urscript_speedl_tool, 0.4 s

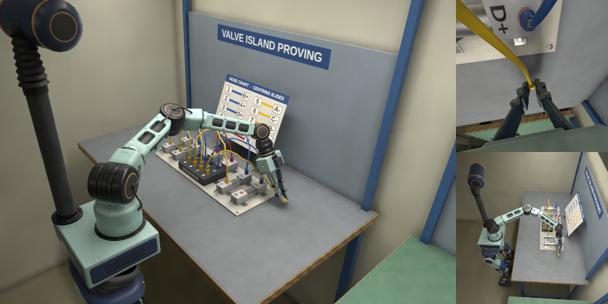R 233 851 1183, 36 88 -30, 65 -1 76, 16. Base. Camera 899, 1 48 88, 100 -2 0

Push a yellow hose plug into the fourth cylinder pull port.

speedl(in_tool([-0.035, -0.014, -0.125, 0.21, 0.36, 0.55]), a=5)
rq_move(255)
set_base([0.000, 0.000, 0.000])
